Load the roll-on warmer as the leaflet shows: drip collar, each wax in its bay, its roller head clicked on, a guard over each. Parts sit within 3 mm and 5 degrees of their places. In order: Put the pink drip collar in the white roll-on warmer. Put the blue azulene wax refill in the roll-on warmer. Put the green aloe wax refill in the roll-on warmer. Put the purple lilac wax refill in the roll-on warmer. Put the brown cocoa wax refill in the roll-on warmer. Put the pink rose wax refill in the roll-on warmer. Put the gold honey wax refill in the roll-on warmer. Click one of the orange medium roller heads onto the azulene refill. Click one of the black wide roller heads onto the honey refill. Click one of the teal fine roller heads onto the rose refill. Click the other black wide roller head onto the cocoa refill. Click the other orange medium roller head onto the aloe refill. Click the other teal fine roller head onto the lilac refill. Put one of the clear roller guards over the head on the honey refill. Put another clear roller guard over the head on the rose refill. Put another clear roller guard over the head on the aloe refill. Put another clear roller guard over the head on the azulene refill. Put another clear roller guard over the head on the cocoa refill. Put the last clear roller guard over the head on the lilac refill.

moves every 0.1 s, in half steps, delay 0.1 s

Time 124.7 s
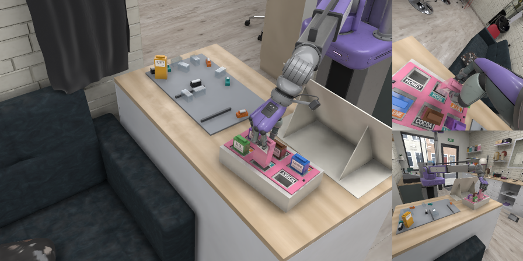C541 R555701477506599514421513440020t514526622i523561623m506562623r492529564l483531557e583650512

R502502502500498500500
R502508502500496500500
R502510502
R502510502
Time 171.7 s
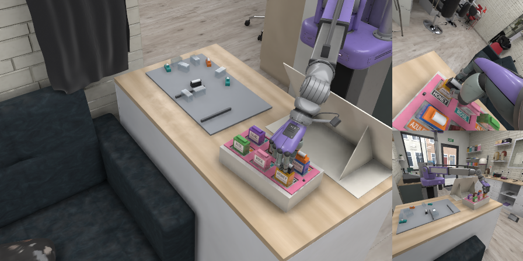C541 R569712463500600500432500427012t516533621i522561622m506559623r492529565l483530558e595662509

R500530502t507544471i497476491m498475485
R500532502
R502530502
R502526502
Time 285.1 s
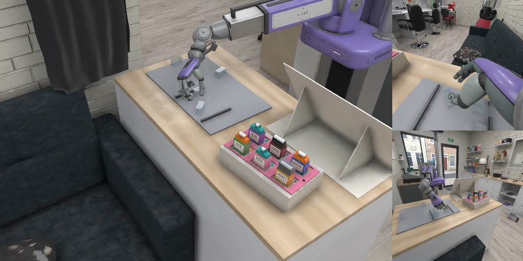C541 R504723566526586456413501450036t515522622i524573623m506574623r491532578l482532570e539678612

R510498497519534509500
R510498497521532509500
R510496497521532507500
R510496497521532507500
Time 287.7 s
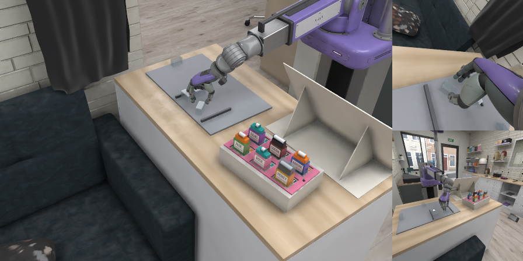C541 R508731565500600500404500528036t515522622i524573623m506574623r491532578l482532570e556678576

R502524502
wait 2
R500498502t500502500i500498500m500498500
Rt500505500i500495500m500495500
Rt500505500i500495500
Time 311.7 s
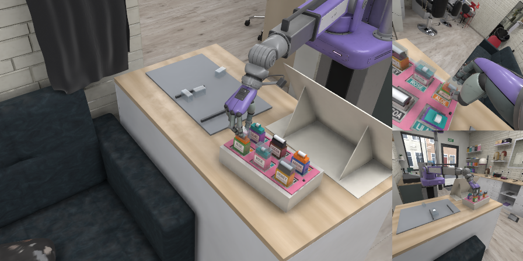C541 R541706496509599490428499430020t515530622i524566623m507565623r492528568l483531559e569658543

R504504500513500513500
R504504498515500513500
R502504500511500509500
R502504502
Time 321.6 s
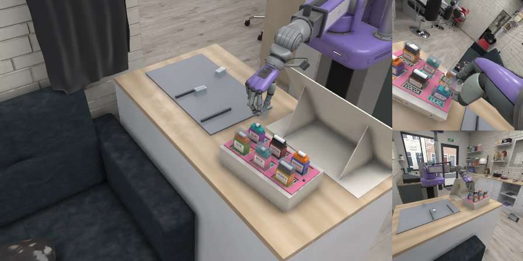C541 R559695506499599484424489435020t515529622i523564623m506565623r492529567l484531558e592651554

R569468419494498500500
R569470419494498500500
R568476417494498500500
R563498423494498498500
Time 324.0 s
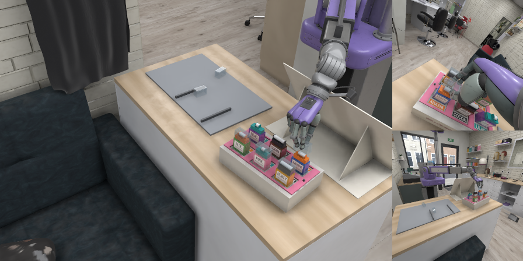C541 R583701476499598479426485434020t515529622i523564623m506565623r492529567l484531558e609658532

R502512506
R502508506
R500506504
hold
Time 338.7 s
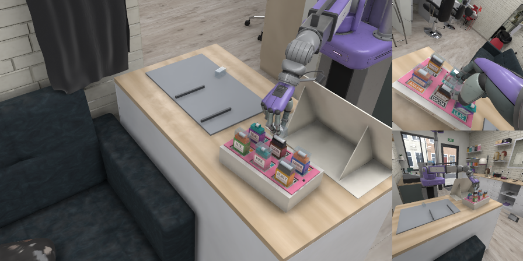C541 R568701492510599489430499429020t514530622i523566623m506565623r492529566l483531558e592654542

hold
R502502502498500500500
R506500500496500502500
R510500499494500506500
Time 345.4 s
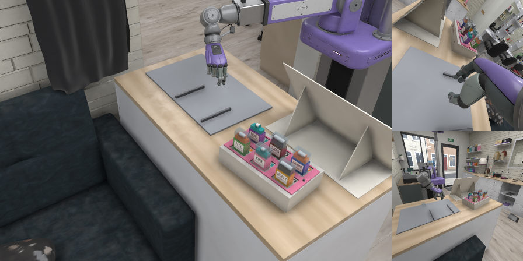C541 R527717587500600499526499403035t515522622i524572623m506573622r492531578l482532570e541666619

R509510598504462500500
R509512598504460500500
R511512597504460500500
R509510598502462500500
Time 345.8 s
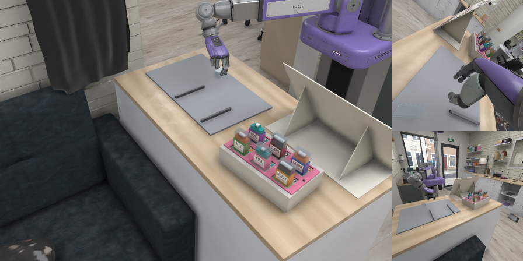C541 R529720609499600499554499416035t515522622i524572623m506573622r492531578l482532570e536669635

R509510594502464500500
R508514586504466498500
R506522560504476500500
R504528532504486500500
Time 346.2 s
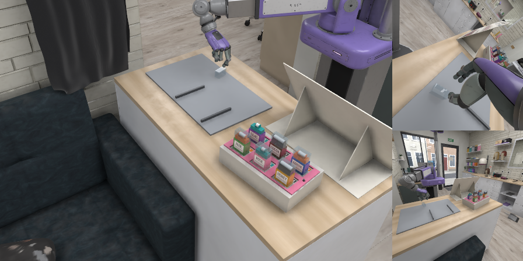C541 R531723626500600499572499430035t515522622i524572623m506573622r492531578l482532570e534671645

R501520514
hold
R500500500
hold
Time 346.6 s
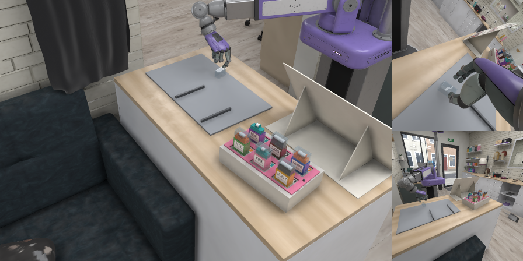C541 R531726628500600500573500432035t515522622i524572623m506573623r492531578l482532570e533673645

hold
hold
hold
R502500500
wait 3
R502516500
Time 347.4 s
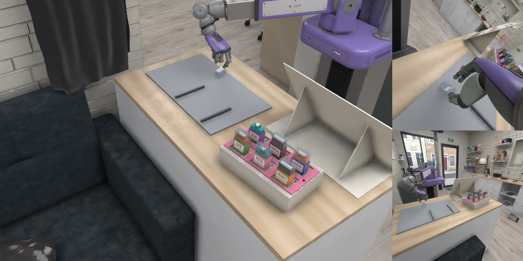C541 R531726627500600500573500432035t515522622i524572623m506573623r492531578l482532570e533674645

R502534500
R502544500
R500538500
R500524500
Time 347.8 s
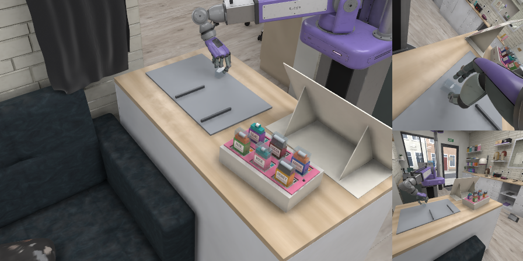C541 R531734627500600500573500432035t515522622i524572623m506573623r492531578l482532570e533680645

hold
R502500500
Rt500502500i500497500m500499500
Rt500505500i500494500m500496500
Rt500505500i500494500
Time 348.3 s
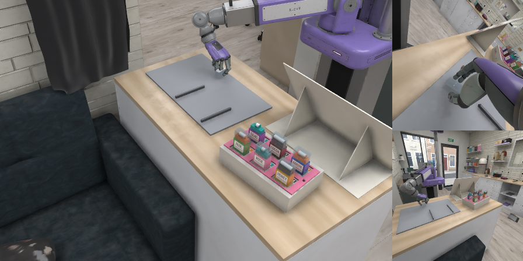C541 R531735627500600500573500432031t515524622i524570623m506571622r492531578l482532570e533681645

Rt500505500i500493500m500496501
Rt500504500i500494499m500496500
Rt500504500i500494499m500495500
Rt500499500i500499500m500495500
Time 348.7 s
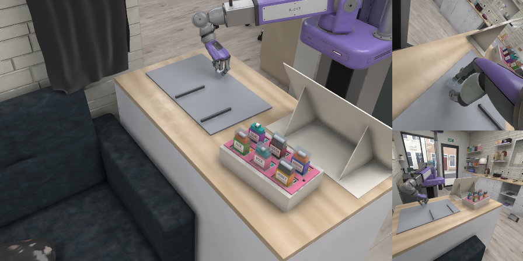C541 R531735627500600500573500432022t515528622i524564623m506566623r492531578l482532570e533681645

Rm500495500
Rt500505499i499499500m500499500
Rt501511497i499497499m500499498r500499497l501499498
Rt501511497r500499496l502499496
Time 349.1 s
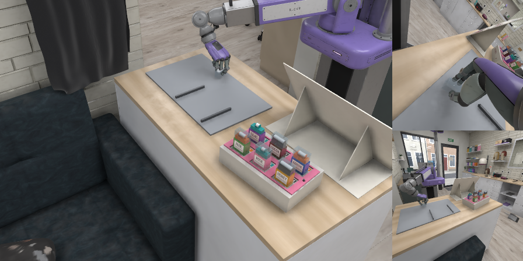C541 R531735627500600500573500432021t515527622i524564623m506564623r492531578l482532570e533681645

Ri499495499m500496498r500499496
Rt500508498m500495499r500499496l502499496
Rr500499496l501499496
Rr500499496l501499496
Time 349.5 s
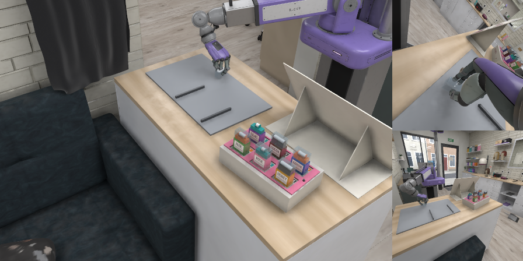C541 R531735627500600500573500432020t515529622i523564623m506565623r492530573l483531564e533681645

Rr500499496l501500497
R500490498500502500500r500499496
R497472492500504498500r500499496l500501498
R494464474500512498500
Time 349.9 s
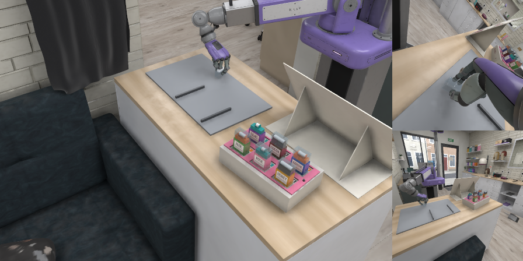C541 R531734627500600500573500431020t515529622i523564623m506565623r492529569l484530561e533681645

R488466449500526498500
R485474427500534498500i500495499r500500497
R482480419498538498500
R482482417498540498500
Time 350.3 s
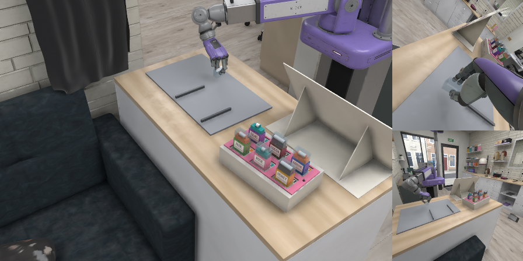C541 R529728615502600500559499419020t515529622i524564623m506565623r492528567l483531559e533675640

R482482417498542496500
R482482417498540496500
R482480415498542498500
R484480417498540498500
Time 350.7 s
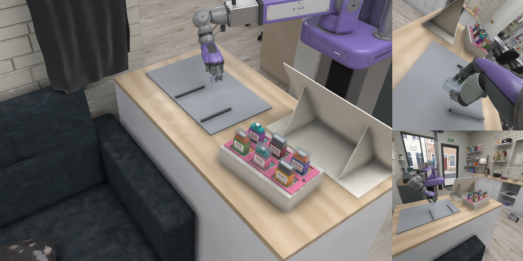C541 R525724598504600499534498406020t515529622i524563623m506565623r492528567l483531559e534673630

R486480417496540498500
R486480417496540498500
R488480415496542498500
R492480414496540498500
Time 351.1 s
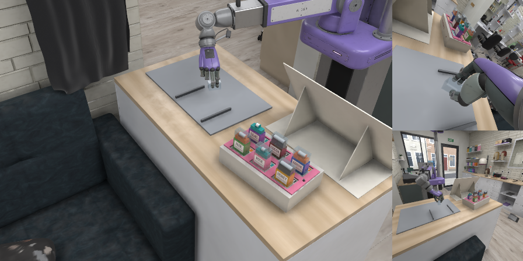C541 R522720581506600497506496400020t515529622i524563623m506565623r492528567l483531559e537670619

R496478412496540498500
R498476412496540500500
R502476412496542500500
R508474409494542498500
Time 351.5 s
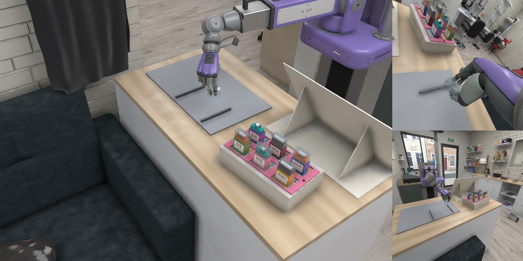C541 R521716562506600493478495403020t515529622i524563623m506565623r492528567l483531559e542667606

R514474407494540498500t502508498r499501498
R521470404494540498500
R533466403494540500500
R548464406492536501500
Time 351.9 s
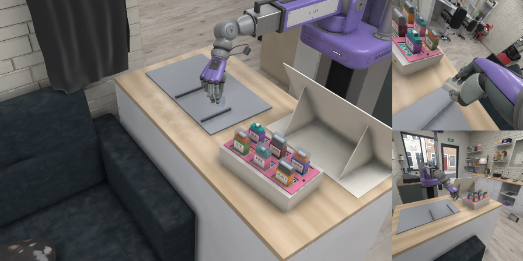C541 R525710540505599488448492415020t516529622i524563623m506564623r492529566l483531559e554662586

R564464409492532501500
R575464419492526499500
R581464424492522499500
R583464428492520499500
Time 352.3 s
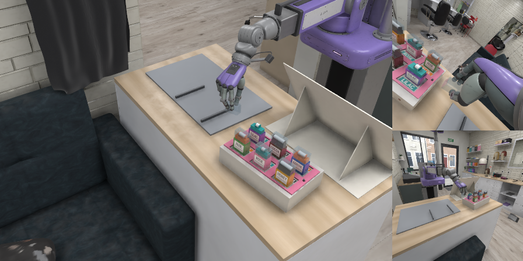C541 R537703524502599483434489426020t516529622i524564623m506564623r492529566l483531559e567659575

R581466432494520500500
R568478445494516500500
R546498465496510500500
R523508484496504498500
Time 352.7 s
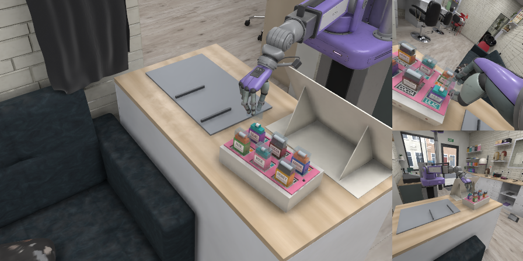C541 R552698511500598479425486435020t516529622i524564623m506564623r492529566l483531559e584655564

R508506495
hold
R500498502500500500500
hold
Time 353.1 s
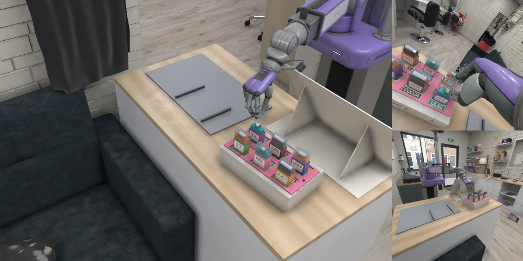C541 R554699510500598478424486436020t516529622i524564623m506564623r492529566l483531559e587657562

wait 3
R498498504
R498498506
hold
hold
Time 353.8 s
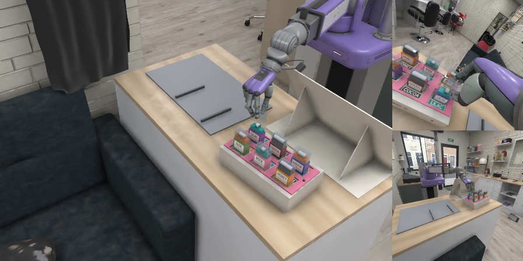C541 R554699510500598478424486436020t516529622i524564623m506564623r492529566l483531559e587656562

hold
R500502502t500508498m500495498
R498506502
R498512502
R500516502
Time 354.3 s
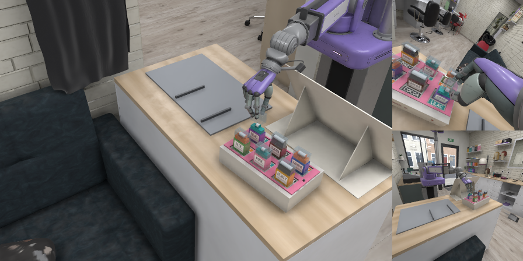C541 R554700510500598478424486436020t515528622i524563623m507564623r492529566l483531559e587657562

R502516504
R502512506
R502510506
R500506504
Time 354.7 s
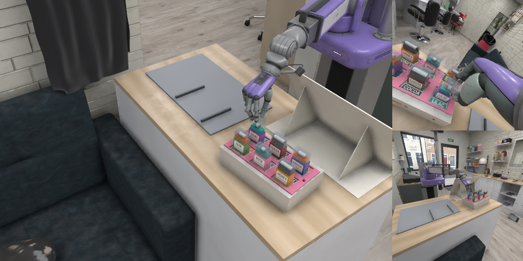C541 R554704510500598478424486436020t515528622i524563623m507564623r492529566l483531559e587660562

R498502502
R498500500
R496498498
R494498496
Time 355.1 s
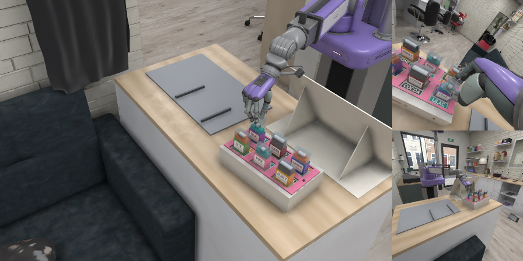C541 R554705510500598478424486436020t515528622i524563623m507564623r492529566l483531559e587661562

R494498496502500498500
R496498498506500494500
R496498498511498489500
R494500496515498485500
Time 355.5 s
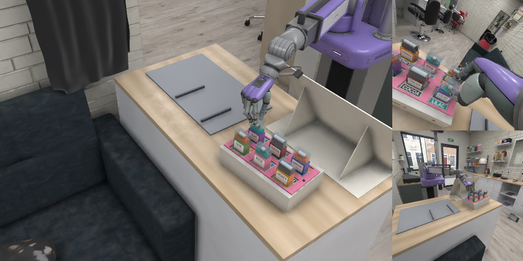C541 R553705509503598481424490436020t515528622i524563623m507564623r492529566l483531559e584659559

R498500496513498487500
R504500498507500491500
R506500500
R504500500
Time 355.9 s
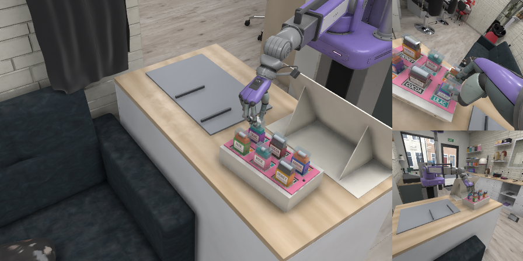C541 R553706508511599489424501435020t515528622i524563623m507564623r492529566l483531559e581658555

R504502500502500502500
R502502500
R502504500506500506500
R502504500509500509500
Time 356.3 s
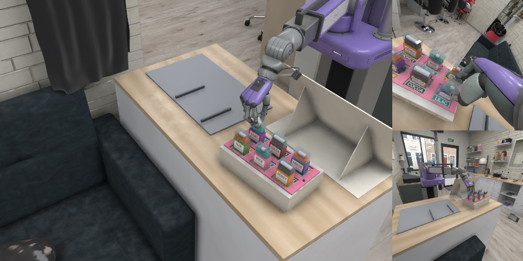C541 R554706508510599490424501435020t515528622i524563623m507564623r492529566l483531559e582658554

R504504500513500513500
R504504500515500515500
R502504500
R500504502
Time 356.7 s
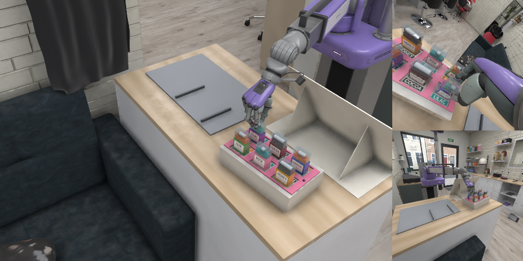C541 R554708507501600499424500435020t515528622i524563623m507564623r492529566l483531559e586659550

hold
hold
R500500502
hold
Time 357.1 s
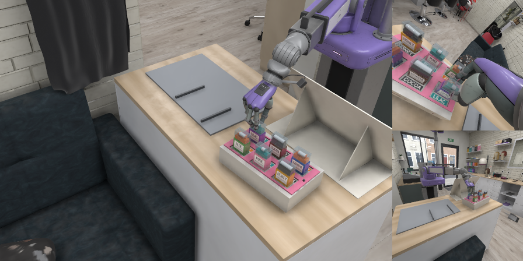C541 R554708507500600500424500435020t515528622i524563623m507564623r492529566l483531559e586659550

hold
R500498502500502500500
R500500502500504500500t500506499i499497500m499497499
R500500502500504500500t500502500i500499500m500499500r500500499l501500500
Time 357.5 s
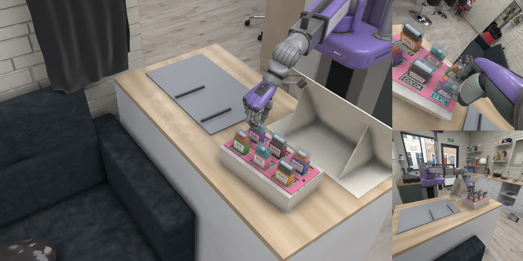C541 R554709507500600500423500436020t515528622i524563623m507564623r492529566l483531559e586659550

R500500504t501500500i500501500m500501500r500500501l501500500
Rt500499500r499500500l500500501
Ri500501500m500501500r500500499l500500501
Rt500499500i500501500m500501500r500500499
Rt500497500i500503500m500503500
Rt500494500i500508500m500507500r500500503l500500502
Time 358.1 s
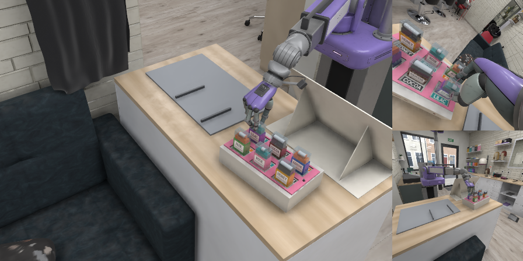C541 R554709507500600500422500437024t515526623i524565623m506566623r492529567l483531559e586660550

Rt500496500r500500505
Rr500500505l500500506
Rr499502507l500501507
Rr499502506l500501507
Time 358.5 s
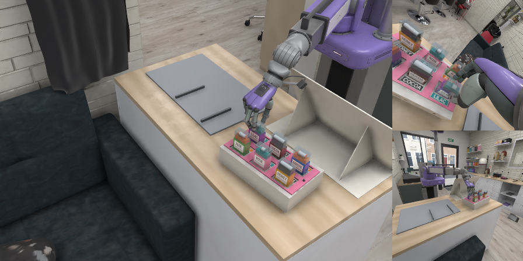C541 R554709507500600500422500437035t515522623i524572623m506572623r492529571l482531562e586660550

R500496502r500501503l500501502
R500484504r500501502l500501502
R496470506m500501500l500501502
R491450517500496500500t500497500i500504500m500504500l500500503
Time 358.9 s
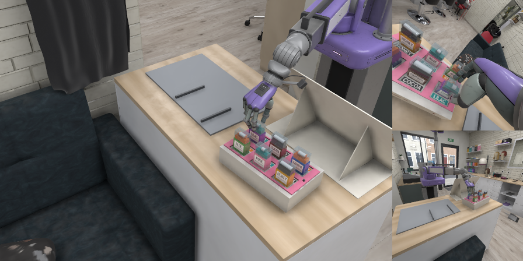C541 R554707508500600500422500437036t515522623i524573623m506573623r491531577l482532568e586657550

R484436529500492500500t500493500i500507500m500507500
R477428544500490500500t500490500i500510500m500510500
R471424550500488500500t500491500i500508500m500508500
R469426550500488500500
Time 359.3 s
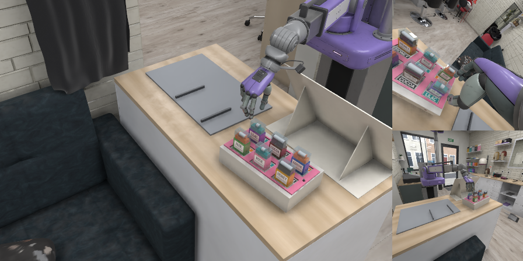C541 R550694514500600500426500433053t515514623i524582623m507582623r491532578l482532570e582646557

R475436544500488500500
R482452533500490500500
R486466523
R493480513500498500500
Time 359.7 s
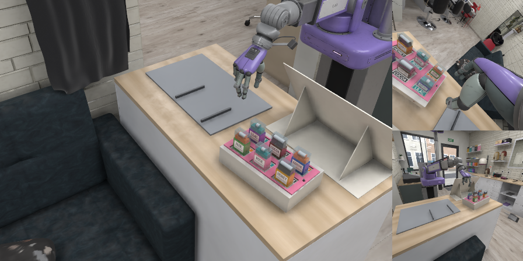C541 R546683521500600500432500427059t515510623i524584623m507585623r491532578l482532570e577637564

hold
hold
hold
hold
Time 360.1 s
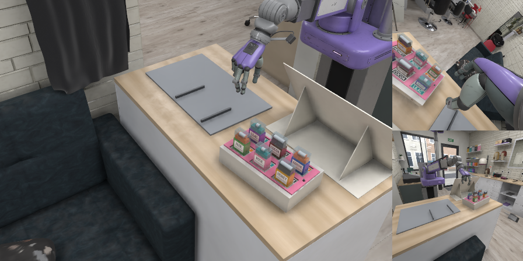C541 R545681522500600500432500427059t515510623i524584623m507585623r491532578l482532570e577637564

hold
hold
hold
hold
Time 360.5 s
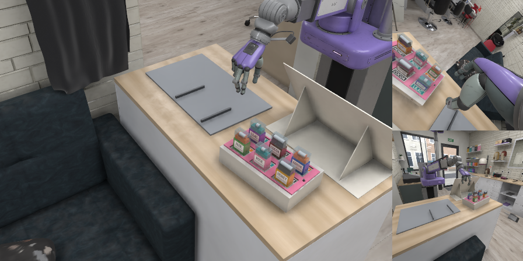C541 R545681522500600500432500427059t515510623i524584623m507585623r491532578l482532570e577637564

hold
hold
hold
hold
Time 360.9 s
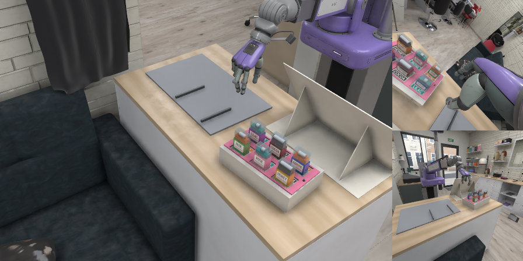C541 R545681522500600500432500427059t515510623i524584623m507585623r491532578l482532570e577637564

done
